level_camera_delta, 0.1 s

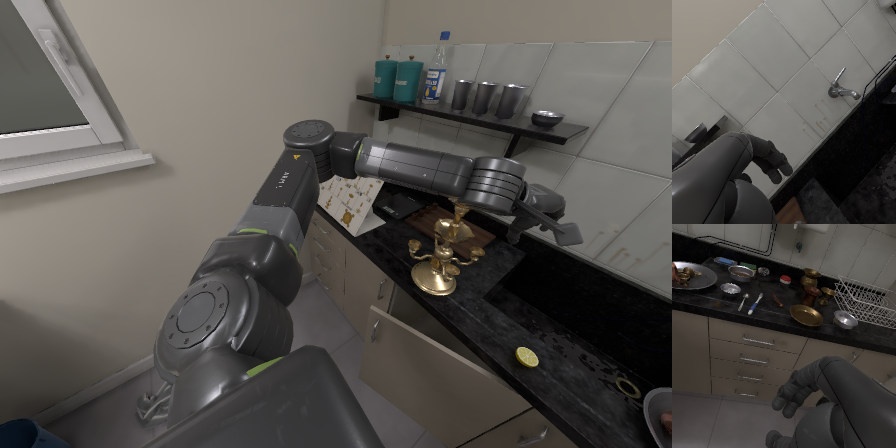R 485 444 -642, -10 94 32, 96 0 29, 19, tips 15 30 124, 23 64 125, 7 64 125, -10 40 66, -22 39 59. L 391 293 352, 36 91 21, -86 41 -30, 46, tips 14 -16 125, 24 -78 126, 6 -77 125, -10 -40 66, -22 -39 59. Base. Head 57 38. Camera 665, 0 61 79, 100 0 0

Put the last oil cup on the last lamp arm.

R500500500t500500500i500499500m500500499r500500500l500499499 L490468472497512490501t500501500m500500500r500500500l501500499 B500500500
